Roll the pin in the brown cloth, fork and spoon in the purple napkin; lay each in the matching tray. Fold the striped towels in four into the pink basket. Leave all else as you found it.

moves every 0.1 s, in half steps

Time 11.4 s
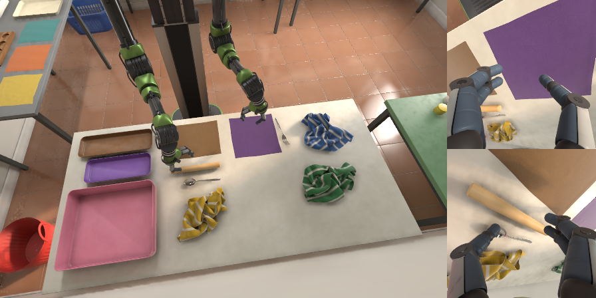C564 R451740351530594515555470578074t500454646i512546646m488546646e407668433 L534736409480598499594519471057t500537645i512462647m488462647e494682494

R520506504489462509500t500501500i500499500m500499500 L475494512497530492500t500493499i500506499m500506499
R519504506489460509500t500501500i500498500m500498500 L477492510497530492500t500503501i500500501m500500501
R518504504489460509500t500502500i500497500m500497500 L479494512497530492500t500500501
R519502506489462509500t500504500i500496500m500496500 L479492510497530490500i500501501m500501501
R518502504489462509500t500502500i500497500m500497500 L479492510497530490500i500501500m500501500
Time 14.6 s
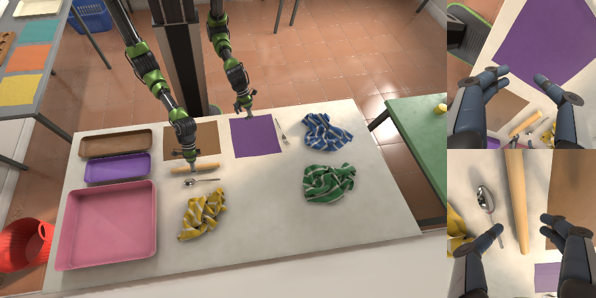C564 R461745351500600500487500599059t500461646i512538647m488538647e412669438 L524731414500600500563500422040t500529646i512472647m488472647e490679512

R502544498t500501500i500499500m500499500
R502548498t500510498i500492499m500492499
R502544498t500501500i500498500m500498500
R500536500t500505500i500497500m500497500
R500522500t500498501i500501501m500501501
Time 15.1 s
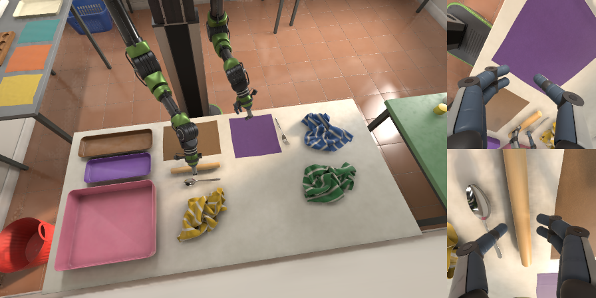C564 R462754350500600500487500599047t500468645i512533646m488533646e414666435 L524731414500600500563500422040t500529646i512472647m488472647e490679512

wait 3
Rt500499500
hold
hold
R498500502
R498502502
R498506502
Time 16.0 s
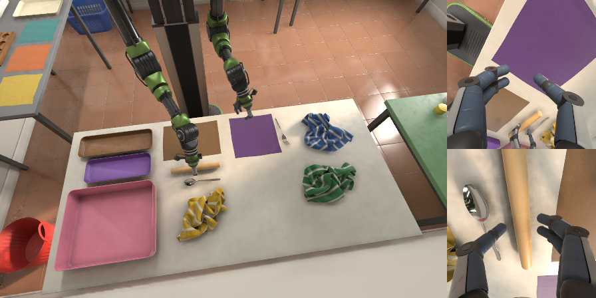C564 R462755350500600500487500599050t500466645i512534647m488534647e415666434 L524731414500600500563500422040t500529646i512472647m488472647e490679512

R500508500
R500510500
R500510500498500500500
R498510502
R498510502
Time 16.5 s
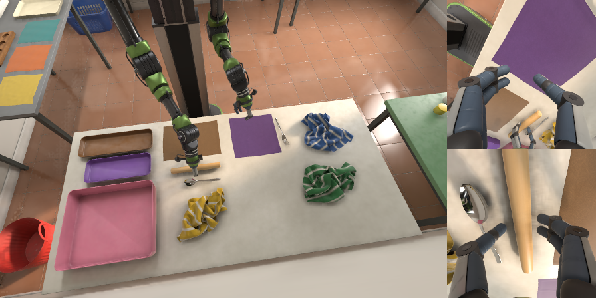C564 R462758350500600499487501599050t500466645i512534647m488534647e416665432 L524731414500600500563500422040t500529646i512472647m488472647e490679512

hold
R498504502
R498502502
hold
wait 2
Rt500505500i500494500m500494500
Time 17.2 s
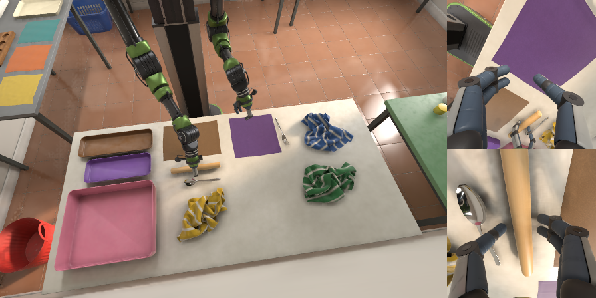C564 R462759350500600499487501599050t500466645i512534647m488534647e416664432 L524731414500600500563500422040t500529646i512472647m488472647e490679512

hold
Rt500505500i500494500m500494500
Rt500505500i500494500m500494500
Rt500505500i500494500m500494500
Rt500505500i500494500m500494500
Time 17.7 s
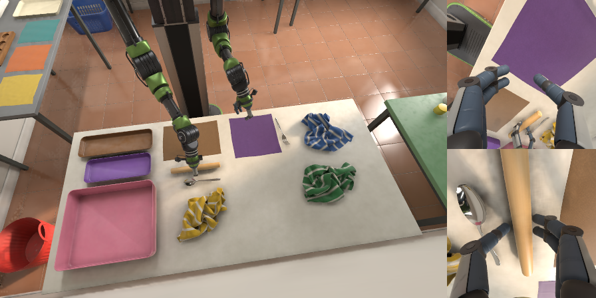C564 R462759350500600499487501599035t500473646i512525647m488525647e416664432 L524731414500600500563500422040t500529646i512472647m488472647e490679512

Rt500505500i500494500m500494500
Rt500505500i500494499m500494499
Rt500501499i500498499m500498499
Rt500507498i500495498m500495498
Rt500513496i500491497m500491497
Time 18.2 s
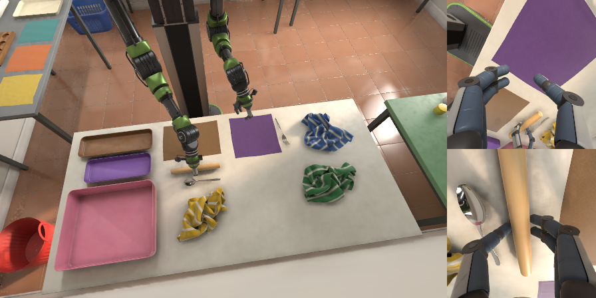C564 R462759350500600499487501599029t500476645i512521647m488521647e416664432 L524731414500600500563500422040t500529646i512472647m488472647e490679512

Rt500516494i500488496m500488496
hold
Ri500487496m500487496
Rt500514495
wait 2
R499484506
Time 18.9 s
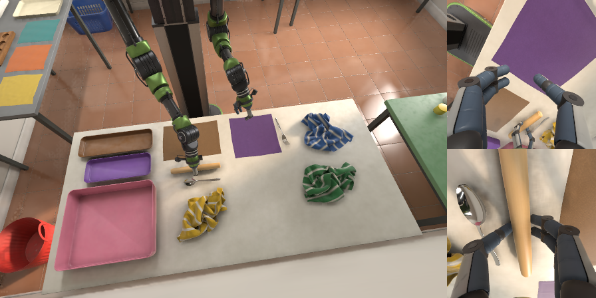C564 R462759350500600499487501599026t500478645i512521647m488521647e416664432 L524731414500600500563500422040t500529646i512472647m488472647e490679512

R497470512
R496456522502500500500
R493450533
R490458547
R486474560
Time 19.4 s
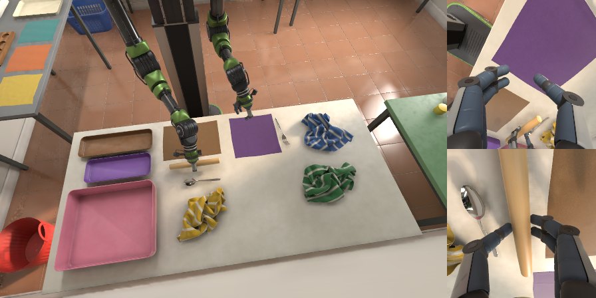C564 R461752353500600500487500599026t500478645i512521647m488521647e411670440 L524731414500600500563500422040t500529646i512472647m488472647e490679512

R483488572
R479494580
R478496588
R477496593
R477496595
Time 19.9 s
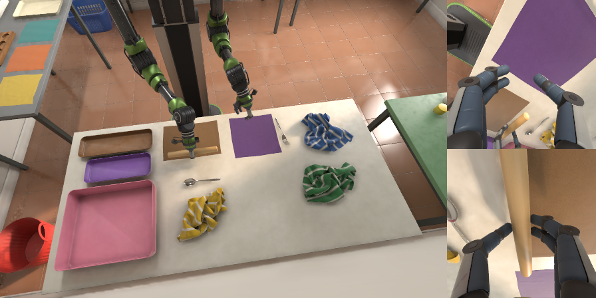C564 R458750369500600500487500599026t500478645i512521647m488521647e403678456 L524731414500600500563500422040t500529646i512472647m488472647e490679512

R479498592
R480500588
R482506584
R483518578
R484530570
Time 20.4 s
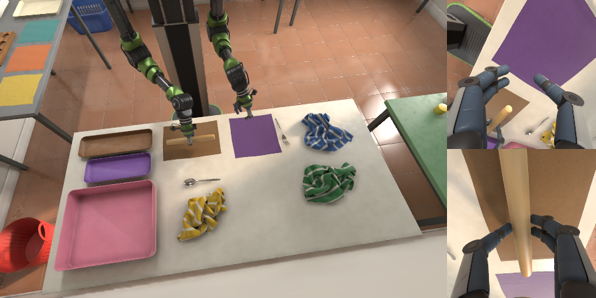C564 R453751389500600500487500599026t500478645i512521647m488521647e393681469 L524731414500600500563500422040t500529646i512472647m488472647e490679511

R489534555
R492530541
R494518525
R497508512
hold
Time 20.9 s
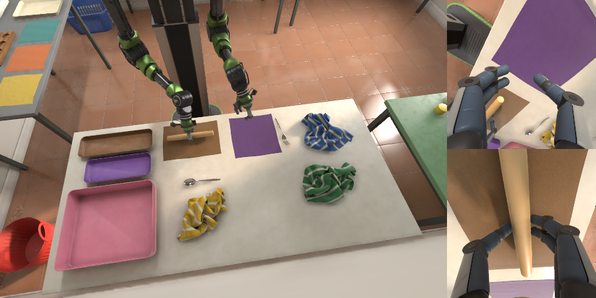C564 R452756397500600500487500599026t500478645i512521647m488521647e389681474 L524731414500600500563500422040t500529646i512472647m488472647e490679511

hold
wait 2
R500500502
R500502502
R500504500
R498506500
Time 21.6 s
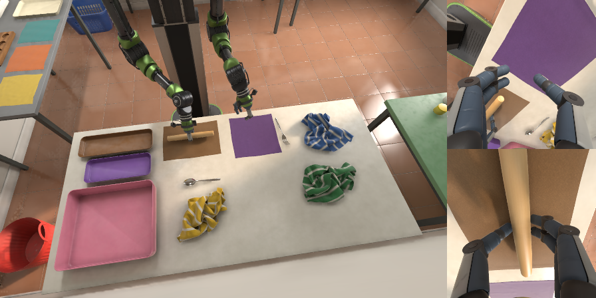C564 R452757397500600500487500599026t500478645i512521647m488521647e389681474 L524731414500600500563500422040t500529646i512472647m488472647e490679511

R498506500
R498506502
R500506502
R500506502
R500506502
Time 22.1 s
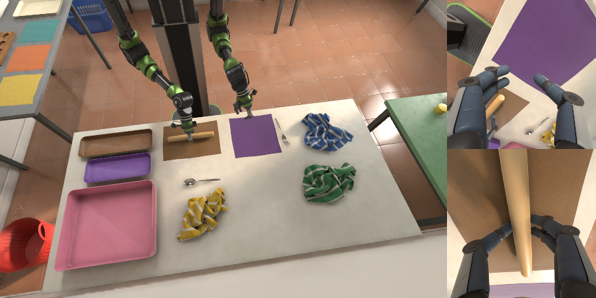C564 R452759397500600500487500599026t500478645i512521647m488521647e390681473 L524731414500600500563500422040t500529646i512472647m488472647e490679511

hold
R498504502
R498502502
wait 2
Rt500510497i500491497m500491497
Rt500504499i500497499m500497499
Rt500499500i500501500m500501500
Rt500498500i500502500m500502500
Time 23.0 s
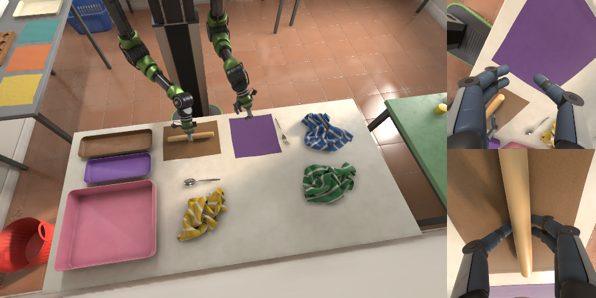C564 R452759397500600500487500599028t500477645i512522647m488522647e390681473 L524731414500600500563500422040t500529646i512472647m488472647e490679511

Rt500497500i500503500m500503500
Rt500496500i500504500m500504500
Rt500493500i500507500m500507500
Rt500495501
hold
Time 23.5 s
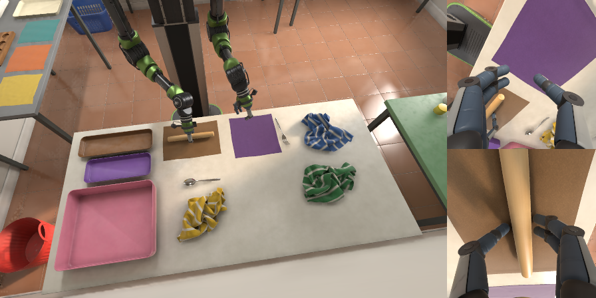C564 R452759397500600500487500599041t500470645i512528647m488528647e390681473 L524731414500600500563500422040t500529646i512472647m488472647e490679511

hold
hold
hold
R500492502 L486502503500506500500
R498482502 L470506505500512500500t500499500i500501500m500501500
R498470502 L448512505500520500500
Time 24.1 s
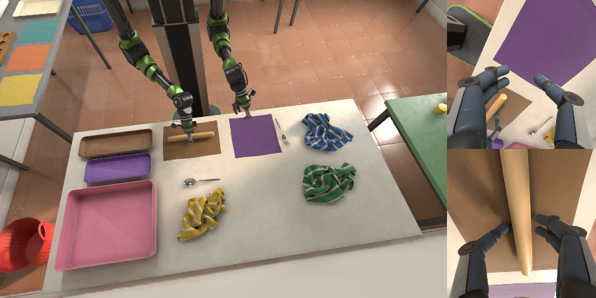C564 R452758398500600500487500599044t500469646i512530647m488530647e390681473 L521732414500600500560500420039t500529646i512473647m488473647e490679512

R496462502 L430516507500528500500
R494462501 L416520506500532500500t500496499i500503499m500503499
R492466501498498500500i500499500m500499500 L408524509500534500500t500499500i500501500m500501500
R484478505 L404526507500534502500t500496499i500503499m500503499
R477488510t500501500 L402528507500534502500t500499500i500501500m500501500
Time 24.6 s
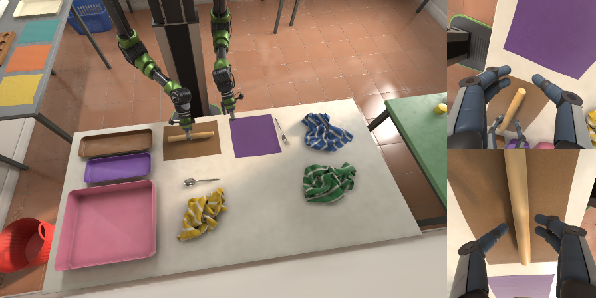C564 R450751398500600499486501599043t500469646i512529647m488529647e388682475 L503737415501600500539500408034t500526645i512475646m488475646e494678518

R460494520500500500500t500504499i500497499m500497499 L400530507500534502500t500497500i500502500m500502500
R447496529t500504500i500497500m500496500 L400530505500532502500t500500501
R433498538t500505499i500496499m500496499 L402532505500530502500t500497500i500502500m500502500
R432500543t500502500i500498500m500498500 L406536505500528500500t500500501i500501500m500501500
R436500544t500503500i500498500m500498500 L412542504500522500500
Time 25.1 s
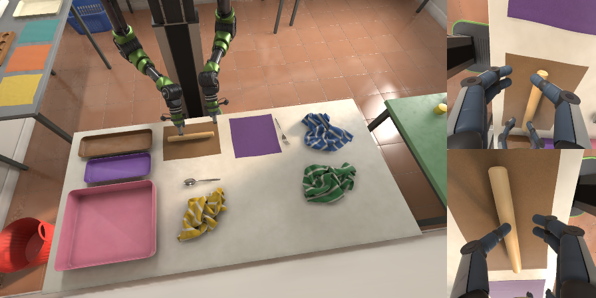C564 R439751404500600500486500599034t500474645i512526646m488526646e380681484 L483744416501600501518500402030t500524646i512477646m488477646e501678517

R444504541t500507498i500495499m500495499 L420546506500514502500t500500499i500499500m500499500
R455518536t500501500i500500501m500500501 L432556506498508502500t500500499i500500501m500500501
R467534531t500504499i500496500m500496500 L444562505
R476542524t500498502i500500501m500500501 L458558506t500501500
R486538517t500502500i500498499m500498499 L470546505
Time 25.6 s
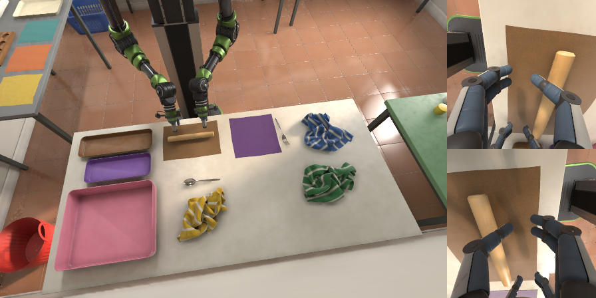C564 R431755411500600500486500599027t500478645i512523646m488523646e373680491 L470755417501600500513500401031t500524645i512476647m488476647e504679511

R493526511t500498501i500501500m500501500 L484528503
Ri500501500
Ri500501501m500501501 L498504502
hold
hold
Ri500499500
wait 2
L502500500
R502500500
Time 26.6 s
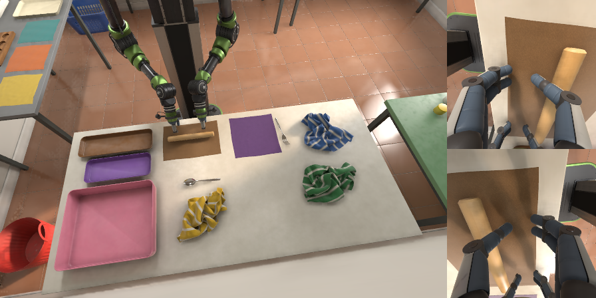C564 R430759412500600500486500599030t500476646i512523647m488523647e373679492 L469759417500600500513500401031t500524645i512477647m488477647e504680509

hold
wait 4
L500500502
R500502500 L500502502
L500504500
R500504500 L500506500
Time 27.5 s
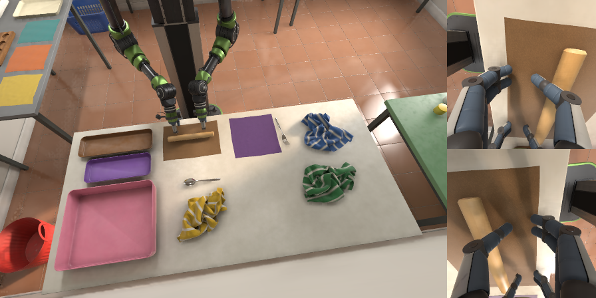C564 R430759412500600500486500599030t500476646i512523647m488523647e373680492 L469759417500600500513500401031t500524645i512477647m488477647e504680509

R500504500 L500506498
R500506500 L500506500
R500506500 L500506498
R500506500 L500506500
R500500502 L500500502
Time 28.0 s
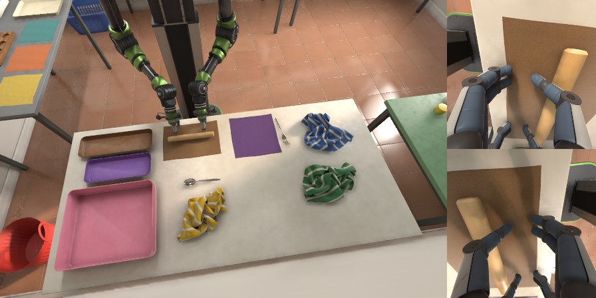C564 R430760411500600500486500599029t500476646i512523647m488523647e373680491 L469760417500600500513500401031t500524645i512477647m488477647e503680508

hold
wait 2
Ri500501500 Lm500500499
Li500500499
hold
Rm500500499
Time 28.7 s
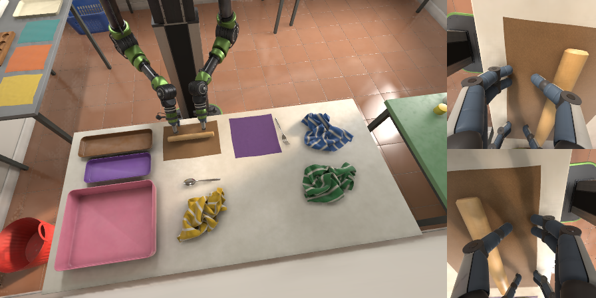C564 R430760411500600500486500599029t500476646i512523647m488523647e373680491 L469760417500600500513500401030t500524645i512477646m488477646e504680509

R500502500 L500502500i500499500m500500501
R500504500 L500504500
L500506502t500498500i500501500m500501500
Rt500499500m500500501 L500506502t500495499i500504499m500503499
Lt500493498i500505499m500505499
L500504500
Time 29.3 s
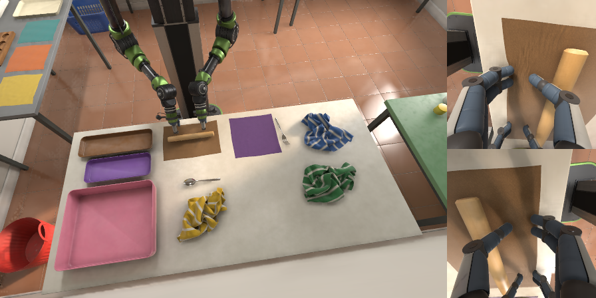C564 R430760411500600500486500599030t500476645i512523646m488523646e373680491 L469760417500600500513500401022t500520644i512480645m488480645e503680508

R500504502 L500502500t500497499i500502500m500502500
Ri500500501 Lt500500501
Lt500502501i500499501m500499501
Rm500501500
Lt500502501
Lt500502501m500498501
Lt500502501i500499501
hold
Li500499501
Rm500501501
Rt500501500i500499500m500500501
R500504500t500505499i500496499m500497499 Lt500497500i500502500m500502500
